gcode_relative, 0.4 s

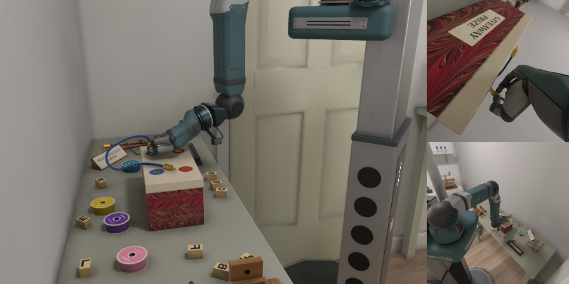R 345 524 930, 86 42 -29, -45 89 -3, 1, tips 16 35 106, 19 56 107, 6 45 63. Base. Camera -278 1175 1241, 52 -79 -32, -84 -55 -2

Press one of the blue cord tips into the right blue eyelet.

G91 G1 X-0.5 Y-1.4 Z-3.7 A0.0 B-0.4 C0.2 S0.4
M100 (thumb) 1.1 8.3 -5.1
M100 (index) 1.7 -6.0 -4.0
